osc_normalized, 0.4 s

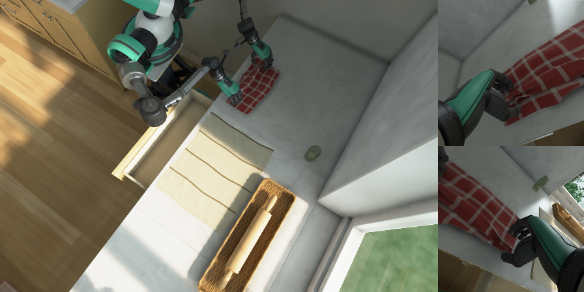R 474 -58 948, 0 0 -100, 100 -9 0, 48, tips 15 15 124, 21 79 125, 4 77 125, -13 78 122, -29 78 110. L 515 169 947, 1 0 -100, -100 7 -1, 48, tips 15 -15 124, 21 -78 125, 4 -77 125, -13 -79 122, -29 -79 110. Base. Camera 774 -691 2082, -19 31 -93, 88 48 -2

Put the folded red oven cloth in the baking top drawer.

[-0.024, 0.003, 0.122, 0.000, 0.000, 0.000, -0.04, 0.000, 0.000, 0.000, 0.000, 0.000, 0.000, 0.000, 0.000, 0.000, 0.000, 0.000, 0.000, 0.007, 0.009, -0.003, -0.025, 0.005, 0.116, 0.000, 0.000, 0.000, -0.04, 0.000, 0.000, 0.000, 0.000, 0.000, 0.000, 0.000, 0.000, 0.000, 0.000, 0.000, 0.000, 0.000, 0.000, 0.000, 0.000, 0.000, 0.000]
